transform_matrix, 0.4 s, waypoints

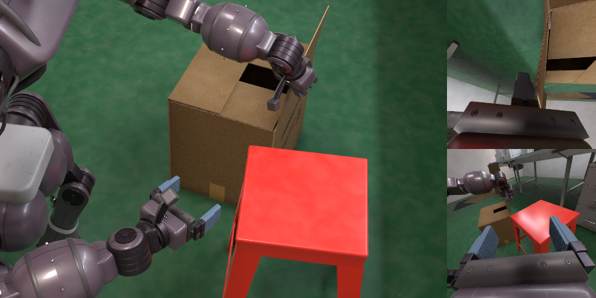R 567 -95 641, 54 84 -7, 84 -54 -2, 94. L 761 416 501, 29 35 -89, -80 60 -3, 0. Camera 702 -995 1760, -6 68 -73, 99 13 3
right matrix: 0.052 0.840 0.540 0.567 0.053 -0.542 0.839 -0.095 0.997 -0.015 -0.072 0.641; gripper: 0.094
left matrix: -0.528 -0.798 0.290 0.761 -0.720 0.602 0.345 0.416 -0.450 -0.027 -0.893 0.501; gripper: 0.000

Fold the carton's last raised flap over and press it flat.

right matrix: 0.067 0.839 0.540 0.566 0.053 -0.543 0.838 -0.096 0.996 -0.027 -0.081 0.641
left matrix: -0.538 -0.798 0.271 0.676 -0.716 0.602 0.353 0.437 -0.445 -0.004 -0.896 0.492
